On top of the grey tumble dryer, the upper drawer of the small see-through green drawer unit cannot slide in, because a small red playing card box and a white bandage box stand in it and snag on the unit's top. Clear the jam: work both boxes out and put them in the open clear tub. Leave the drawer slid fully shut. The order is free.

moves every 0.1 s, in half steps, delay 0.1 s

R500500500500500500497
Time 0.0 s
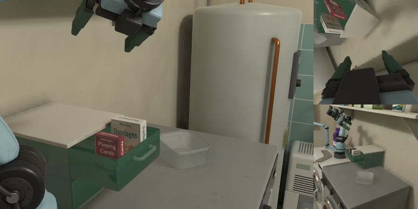C517 R475515407447555564415466458094

R500502502501496496500
R499508504502490490500
R499512504503486486500
R501512504503484484500
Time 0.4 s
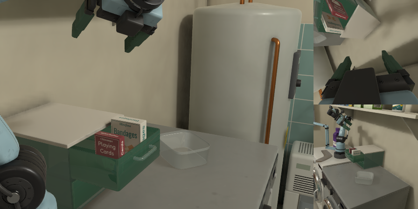C517 R475516407446557562416471454093

R501514506504480480500
R501518508504476476500
R501520508505472474500
R503520507505472474500
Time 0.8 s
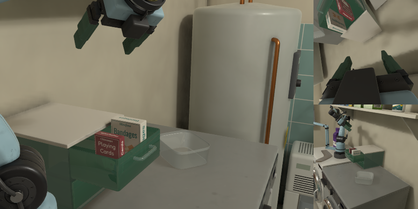C517 R475519409446564554422486439091

R502520509505472474500
R502520509505474474500
R502520509505474472500
R502520509505472472500
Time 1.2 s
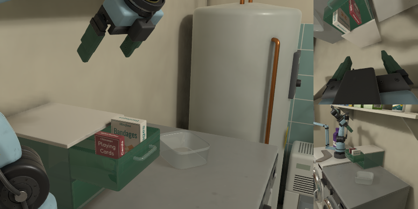C517 R476524410449573546435502424091

R502520509505472474500
R502520509505472474500
R504520509505474474500
R504520511505474472500
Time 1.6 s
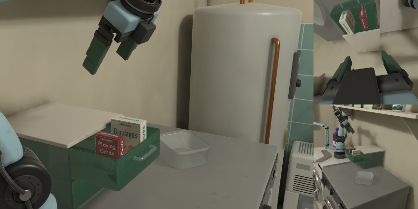C517 R476528412455580539453516413091

R504520511505472472500
R502520509505472474500
R504518509507474475500
R504518509507474475500
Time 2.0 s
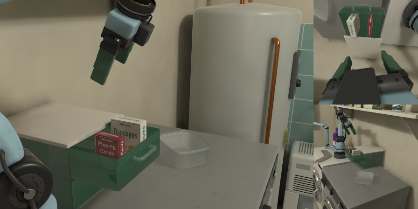C517 R477532414464587534475526407091

R504518511505472474500
R504520511505472474500
R504518511505472472500
R504518511505474472500
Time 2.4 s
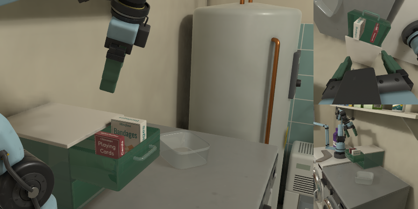C517 R478536416473591531497532405091

R506518511505474474500
R506518511505472474500
R506518511505472474500
R504518511505474474500
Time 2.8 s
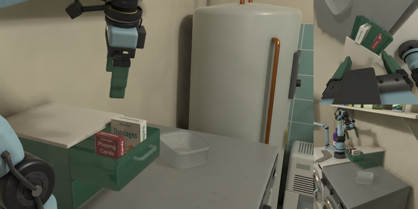C517 R479540419486594530525533409091

R504518511505474472500
R504518513505472472500
R506516513507472475500
R506516513507472475500
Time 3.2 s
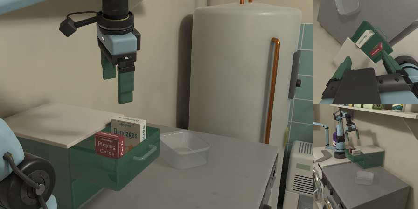C517 R480543421497595531546529416091

R504516513505474474500
R504518513505474472500
R506516513505472472500
R506516513505472474500
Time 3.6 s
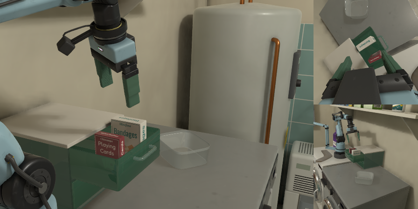C517 R481547424510593536569520430091

R504516513505474474500
R504516513505474474500
R504514513504474476500
R502510511504480480500
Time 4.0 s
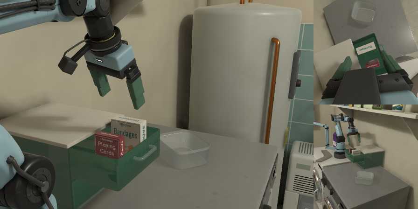C517 R482550427518589541582509443091

R502510509503484484500
R502508509503484486500
R501506504502488490500
R500502502
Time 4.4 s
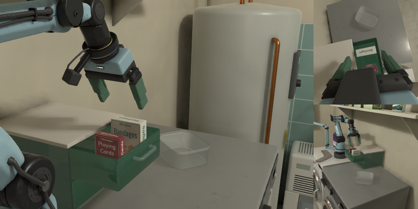C517 R483552429523586545589501454091

hold
hold
hold
R503516507
